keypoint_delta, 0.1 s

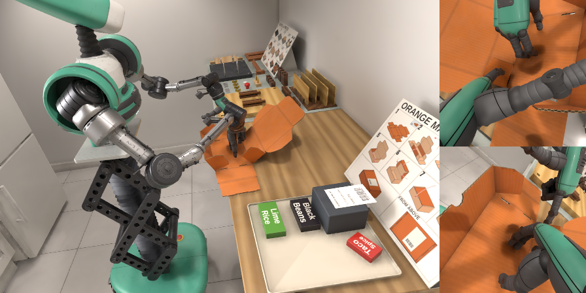R -16 646 968, 1 99 -14, -6 14 99, 52, tips 15 13 124, 24 80 125, 7 81 125, -10 40 66, -21 39 60. L -50 627 1140, -18 97 13, -80 -22 55, 74, tips 122 -1 31, 27 -139 101, 5 -40 64, -10 -38 59, -24 -37 54. Base. Camera 1549, -6 54 84, 99 12 0

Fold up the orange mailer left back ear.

R500510500499496490499502498t500500500i501507500m500500500r500500500l500500500 L492501500499498508501501496t500500500i511492489m500500500r500500500l500500500 B500500500
